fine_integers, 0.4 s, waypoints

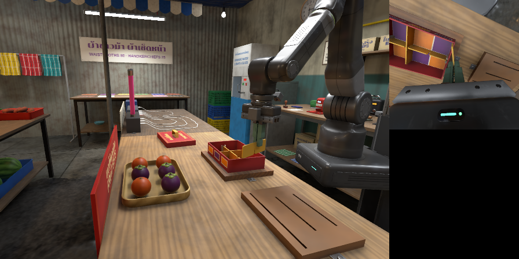R 407 151 120, 0 1 -100, -71 70 0, 2. Base. Camera 569 815 316, 6 -97 -24, -100 -7 1
40714,15064,11958,-12104,28969,97,199,0,0,0

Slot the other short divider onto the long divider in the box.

44221,7925,10917,-5559,30937,-22,0,-11,12,0
